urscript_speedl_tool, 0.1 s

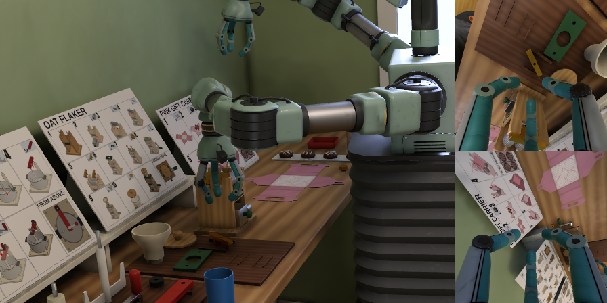R -8 248 2170, -22 97 9, 18 13 -98, 42, tips 0 -29 147, 25 15 147, -25 15 147. L -65 535 1684, -1 100 -1, -76 -1 -65, 43, tips 0 30 147, 26 -15 146, -26 -15 146. Base. Camera 670, -2 25 97, 100 9 0

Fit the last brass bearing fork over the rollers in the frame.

speedl(in_tool([0.000, 0.000, 0.000, 0.00, 0.00, 0.00]), a=5) # right
rq_move(181) # right
set_thumb([0.000, 0.000, 0.000]) # right
set_index([0.000, 0.000, 0.000]) # right
set_middle([0.000, 0.000, 0.000]) # right
speedl(in_tool([0.023, 0.015, 0.106, 0.01, 0.02, 0.12]), a=5) # left
rq_move(178) # left
set_thumb([0.000, 0.000, 0.000]) # left
set_index([0.000, 0.000, 0.000]) # left
set_middle([0.000, 0.000, 0.000]) # left
set_base([0.000, 0.000, 0.00])
